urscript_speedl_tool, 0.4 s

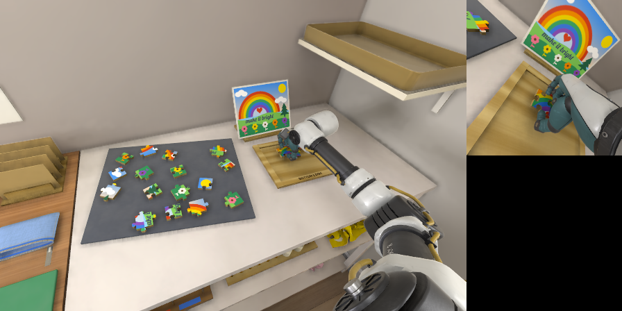R 222 559 625, 0 100 0, -32 0 95, 24, tips 16 20 107, 17 72 108, 6 45 63, -10 43 55, -22 42 51. Base. Head -35 38. Camera 579, 3 68 73, 100 -5 0

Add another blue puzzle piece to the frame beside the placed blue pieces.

speedl(in_tool([0.000, -0.002, 0.011, 0.00, 0.00, 0.00]), a=5)
rq_move(231)
set_thumb([0.000, 0.000, 0.000])
set_index([0.000, 0.000, 0.000])
set_middle([0.000, 0.000, 0.000])
set_ring([0.000, 0.000, 0.000])
set_little([0.000, 0.000, 0.000])
set_base([0.000, 0.000, 0.000])
set_head([0.00, 0.00])
